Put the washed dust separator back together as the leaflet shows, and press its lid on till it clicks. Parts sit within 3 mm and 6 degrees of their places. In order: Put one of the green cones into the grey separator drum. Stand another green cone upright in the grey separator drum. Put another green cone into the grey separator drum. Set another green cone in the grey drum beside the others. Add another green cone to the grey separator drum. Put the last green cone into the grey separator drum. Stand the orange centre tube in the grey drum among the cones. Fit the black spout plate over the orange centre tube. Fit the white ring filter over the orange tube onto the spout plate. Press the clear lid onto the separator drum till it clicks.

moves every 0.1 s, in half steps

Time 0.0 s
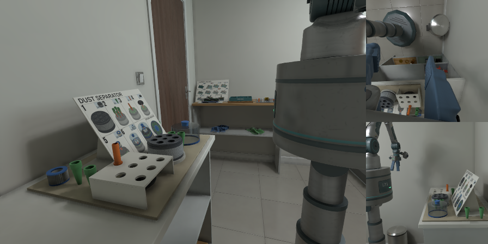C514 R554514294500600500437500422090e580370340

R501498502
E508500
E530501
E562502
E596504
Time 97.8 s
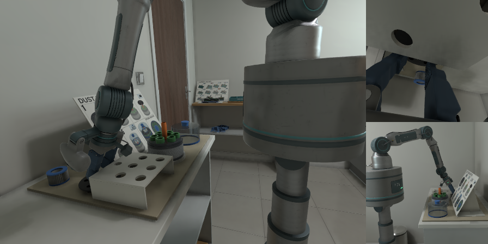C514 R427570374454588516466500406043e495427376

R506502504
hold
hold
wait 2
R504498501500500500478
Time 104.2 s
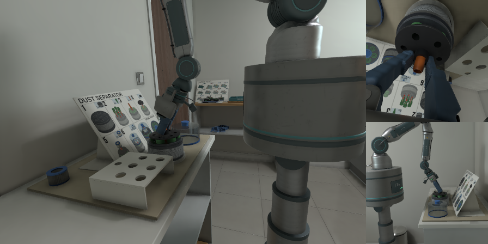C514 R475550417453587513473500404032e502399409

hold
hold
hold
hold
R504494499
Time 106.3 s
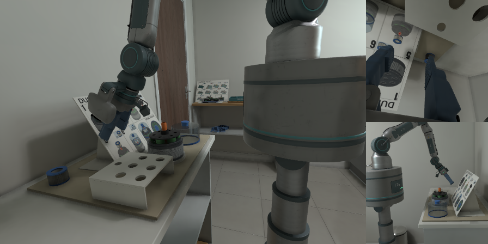C514 R435542381444582513477500403070e504400382

R423522442501498506500
R424524454499496506500
R415526476500496508500
R405530496500496510500
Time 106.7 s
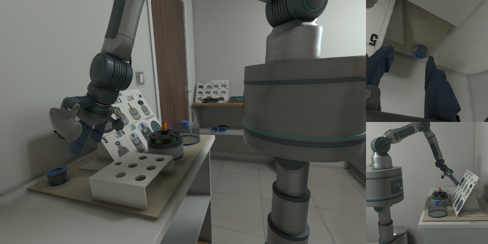C514 R417547371441579513479500402070e499412377

R402532511503494512500
R404530520502494512500
R418524520502494512500
R434518518500496510500
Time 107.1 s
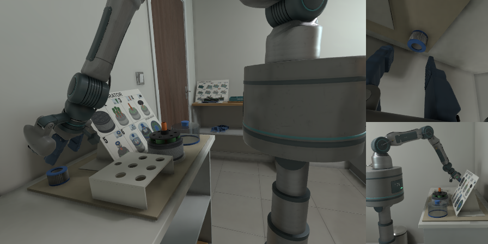C514 R397554373435575512483501402070e493428380

R454510516501498508500
R472506513501498506500
R487502508
R495498505
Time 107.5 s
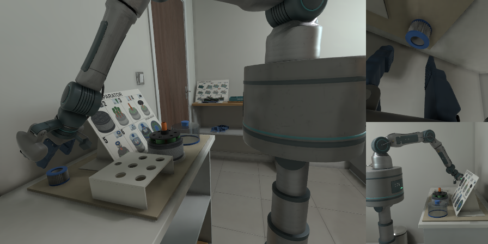C514 R389557376432572511484500401070e491435382

R500496502500500502500
hold
hold
hold
hold
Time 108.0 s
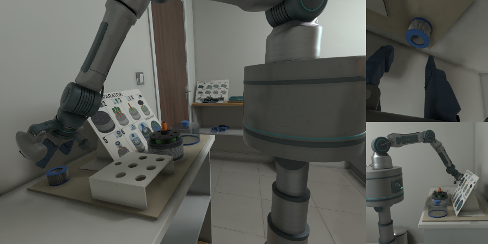C514 R389557376432572511484500401070e491436382

hold
hold
R505496503
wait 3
R506518501
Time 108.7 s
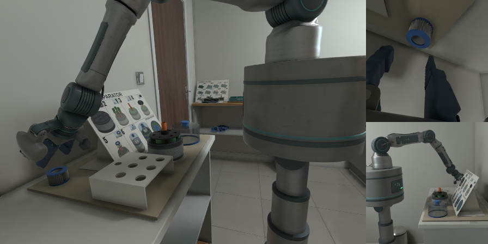C514 R389557376432572511484500401070e491435382

R507538503498500502500
R507552503
R503546504
R505534503
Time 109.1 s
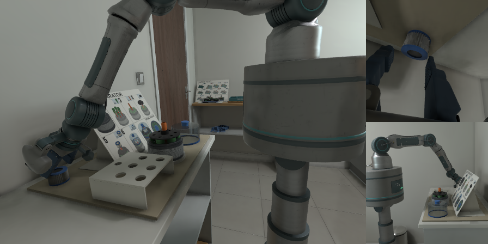C514 R389567376431572511484500401070e490444383

R505520505
R505508505
R505502505
hold
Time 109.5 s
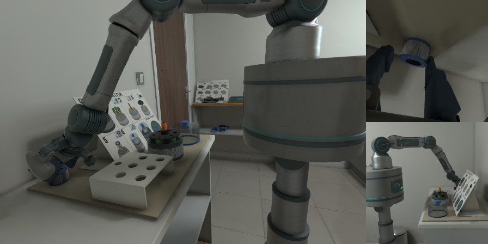C514 R389570377431571511484500401070e490447383

R504498501
hold
hold
R504496499500500502483
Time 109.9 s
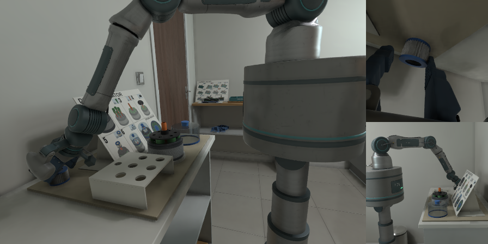C514 R389570377431571511484500401070e490448383

hold
R504496501
hold
R504492501
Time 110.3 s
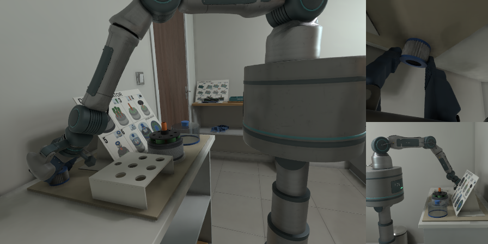C514 R389570377430571511484500401056e490448383

R510474500500502500500
R520452499500506500496
R541434491500514500500
R564430484500524500500
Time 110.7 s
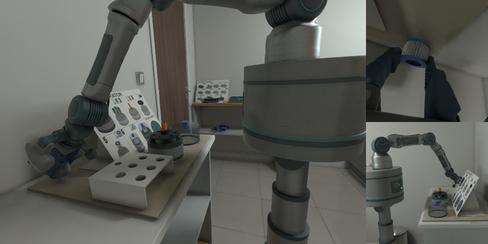C514 R393562376431571514479499402056e491438381

R580430482502530500500
R588432488501530498500
R594436504501526497500
R599444522502522499500
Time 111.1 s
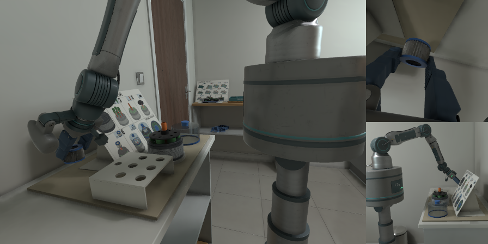C514 R411548374435571527461499408056e498420373

R598456540502518499500
R596464552502514499500
R593470563500510500500
R590474567500508500500
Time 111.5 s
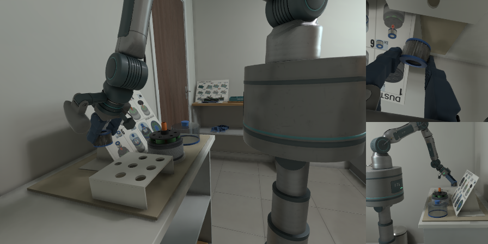C514 R430541384438571533452499412056e503406374

R588478572
R588482572502504499500
R588484572502504499500
R587482570502504499500
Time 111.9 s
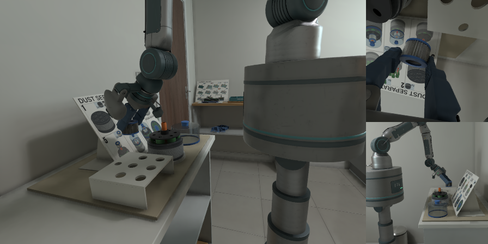C514 R448537399439571535450500414056e505398381

R587478569502506499500
R585478566500506500500
R575480555500506500500
R564482543502506499500
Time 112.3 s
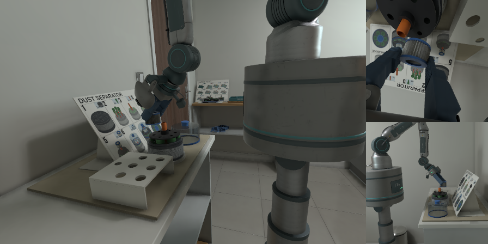C514 R465533412441572537447499415056e507392389

R546486528502506499500
R530490517
R518492510500502500500
R511494505500502500500
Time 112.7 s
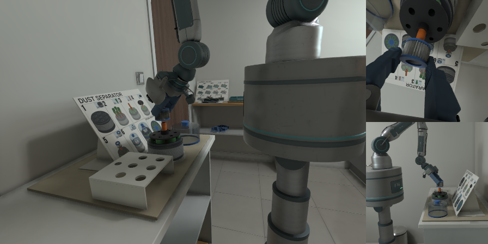C514 R472531416442572539445500417056e508390391

R507496503
hold
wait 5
R502498499
hold
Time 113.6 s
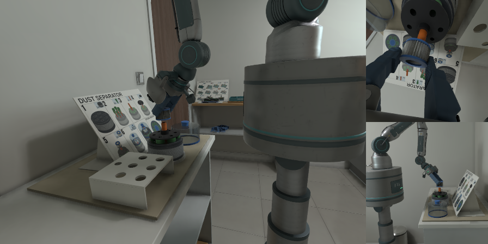C514 R472531416442572539444500417056e508390391

hold
hold
R504504499
R504510499501500502500
R503520498
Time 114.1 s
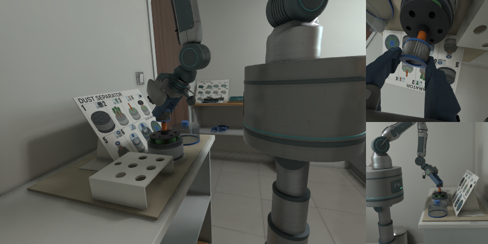C514 R472533416442571539444500417056e507392390

R503526498
R504532499
R506534501
R503534501
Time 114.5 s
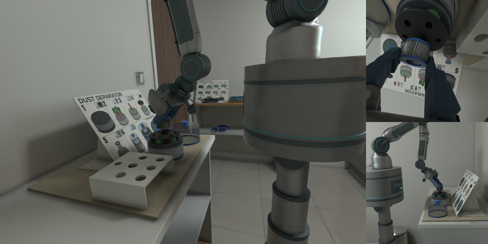C514 R473540416442571539444500417056e503399389

R503528501
R504522499
R504516499
R503510501
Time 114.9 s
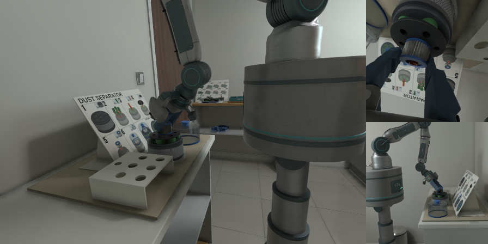C514 R473545416442571539444500417056e500405388

R503504501
hold
hold
R503498501500500500514
hold
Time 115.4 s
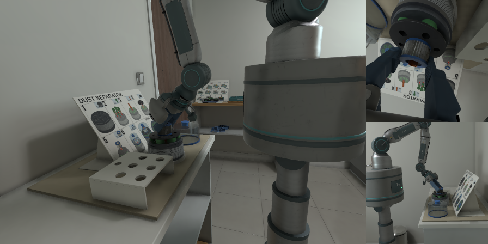C514 R473546416442571539444500417059e499406388

hold
R503498501
R503494501
R503476498
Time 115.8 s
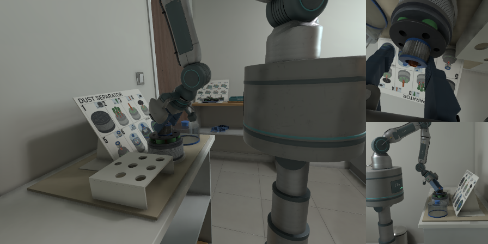C514 R473546416442571539444500417070e499406388

R502456496
R502440499
R502438506500502500500
R506456523499508498500
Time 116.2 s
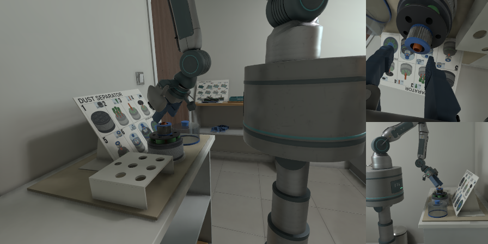C514 R473535416442571540444500417070e506395389

R511482541498512497500
R519504562497512495500
R528516579498510497500
R537520587496508498500
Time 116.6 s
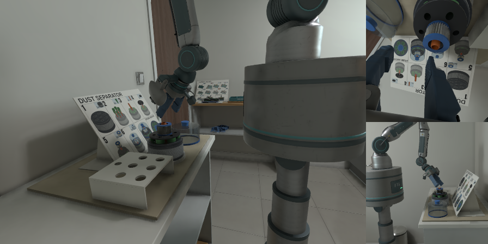C514 R476535428448574543437500422070e505393400

R543520589497506500500
R544518588499504498500
R545518587
R542516586500504500500
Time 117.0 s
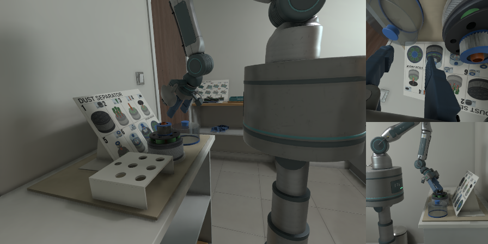C514 R484539447450575543435500424070e504397422

R540516581499506498500
R534512569499508498500
R528508555499506499500
R520504536499504499500
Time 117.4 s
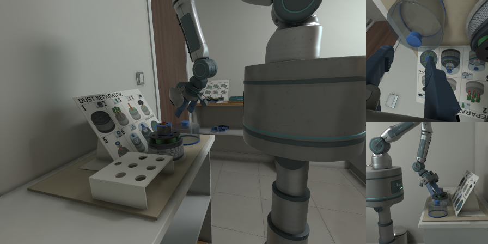C514 R491543462452576544432500427070e507401440

R513502523499504499500
R508500512
R506500506
R503498503
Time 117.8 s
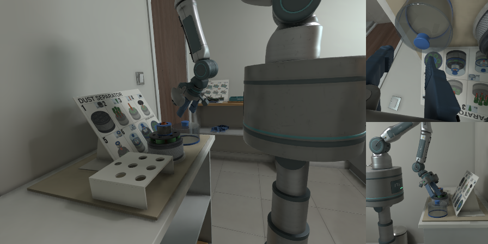C514 R493543466453577544431500428070e509401444

hold
hold
hold
hold
R501516499501502501482
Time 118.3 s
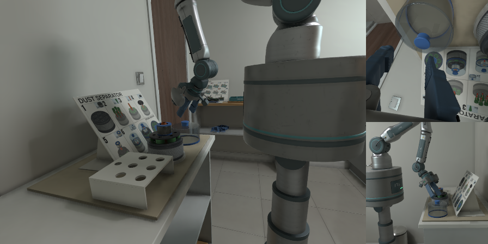C514 R493543466453577544431500428070e509401444

R499532499
R499540499
R501536501
R507526501
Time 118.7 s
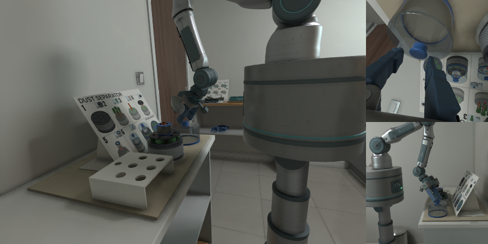C514 R492552466454576545430500429052e504410445

R507514504
R506506503
R504504501
R503500500
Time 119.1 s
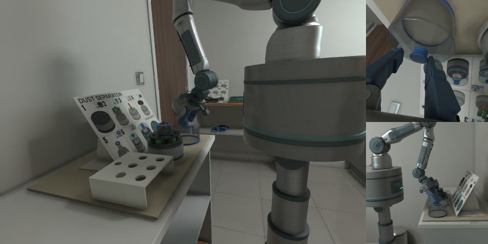C514 R493554467453576545430500428052e504413446

hold
hold
R503498500500500500474
hold
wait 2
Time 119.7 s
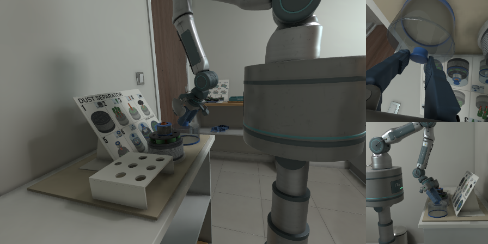C514 R493554467454576545430500428038e504413447

hold
hold
R501484499
R501462496
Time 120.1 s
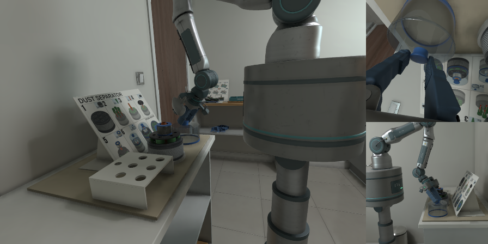C514 R493552467454576545430500428038e504412446

R494436486500498500500
R482416473501494501500
R474404461501492501500
R470402457500490500500
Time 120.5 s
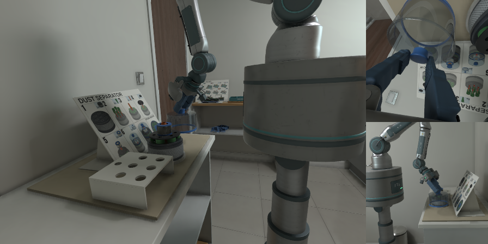C514 R488534460451576543433500426038e510394437

R468408451500488500500
R467414441500486500500
R469426426500482500500
R469440412500476500500
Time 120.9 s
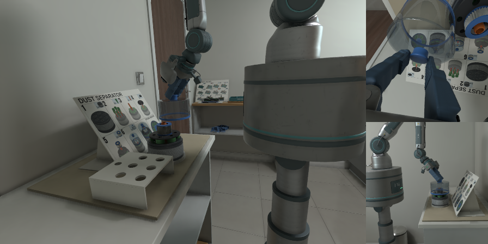C514 R481518446447576538442500418038e522376422

R473460403500474500500
R476474398500472500500
R479486403498472501500
R485496415497476499500
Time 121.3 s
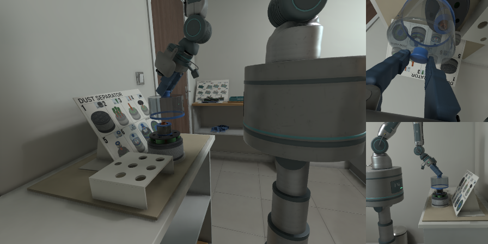C514 R476513425441576527459500409038e527370409

R490500436498482501500
R494500459498488501500
R498500477500492500500
R500498487
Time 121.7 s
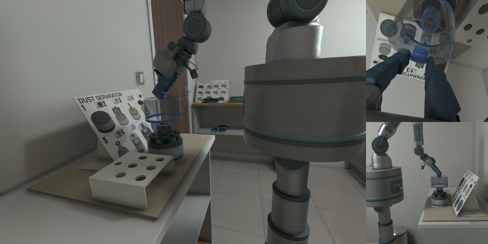C514 R474514417439577522467500406038e526370404

R502498493500498500500
hold
hold
hold
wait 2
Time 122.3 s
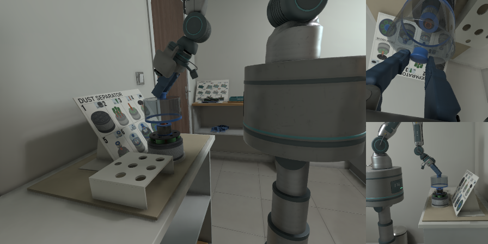C514 R474514417439577521467500406038e526371403

R503506501
R501518502
R501530502
R503536501
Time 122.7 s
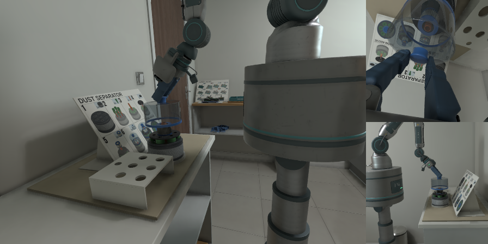C514 R474519417439577521467500406038e522374403

R504542501
R504548501
R504548501
R504544501
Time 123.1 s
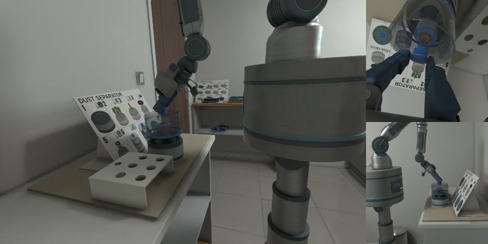C514 R474529417439577521467500406038e512384403

R504540501
R504534501
R504530501
R504524499
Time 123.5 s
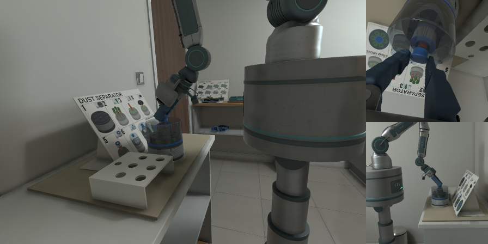C514 R474536417439576522467500406038e506392403

R504526501
R503530501
R503534501
hold
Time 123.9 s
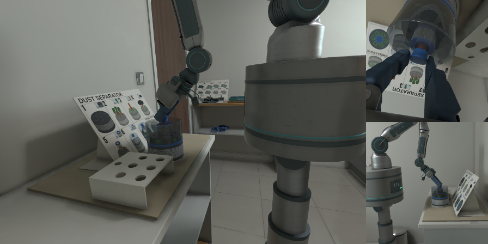C514 R474536417438575522467501406039e504394402

R503532501
hold
hold
R503520503
R503510503
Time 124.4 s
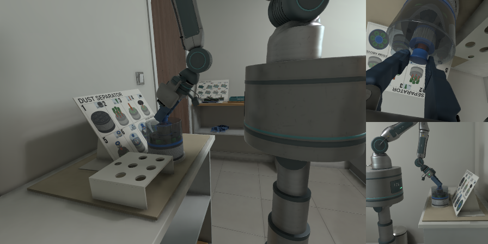C514 R474537417438575522467500406038e504394402

R503500501
R503492501
R503488501
R503486501
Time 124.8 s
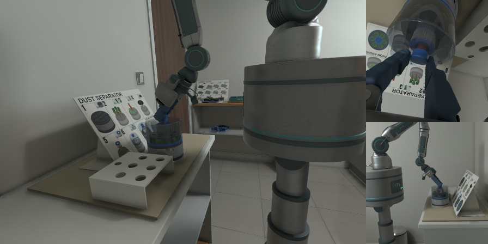C514 R474536417440577521467500406038e506392403

hold
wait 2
R504494501
hold
R504500501
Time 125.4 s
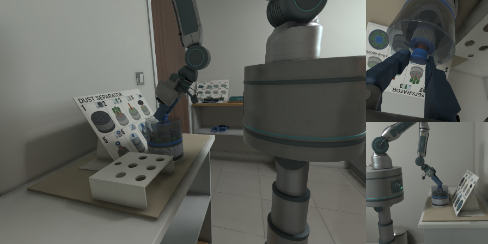C514 R474535417439577521467500406038e506391403

R504504501
R504504501
R504502501
hold
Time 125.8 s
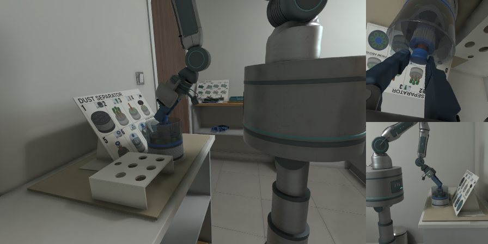C514 R474536417439576521467500406038e505393403

hold
hold
R503500501500500500520
hold
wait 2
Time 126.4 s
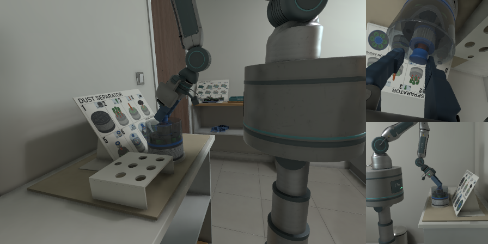C514 R474536417439576521467500406058e505393403

hold
hold
R502490499
R501470497
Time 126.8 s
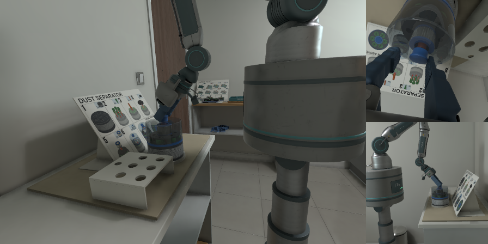C514 R474535417439576521467500406058e505393403

R502446495
R505432496
R504430499
R503440503
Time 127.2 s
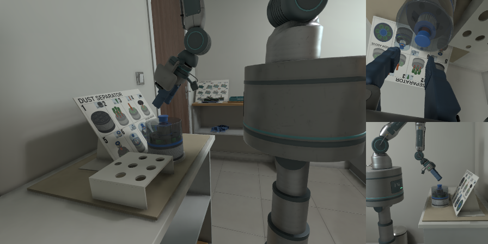C514 R474522416439576521467500406058e516380403

R504456505
R501472504
R501482502
R503490501
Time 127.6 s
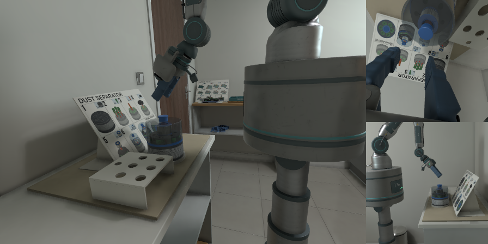C514 R474517417439576521467500406058e523373403

R504494501
R504496501
hold
hold
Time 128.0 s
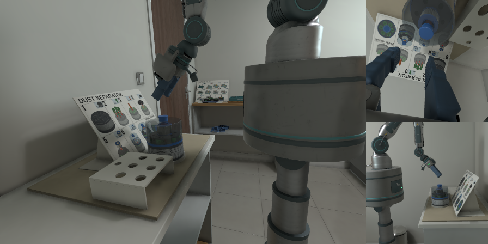C514 R474516417439576521467500406058e523373404

hold
hold
hold
hold
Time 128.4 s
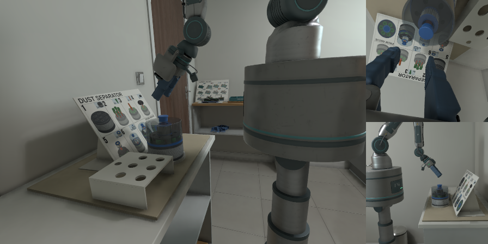C514 R474516417439576521467500406058e523373404

done
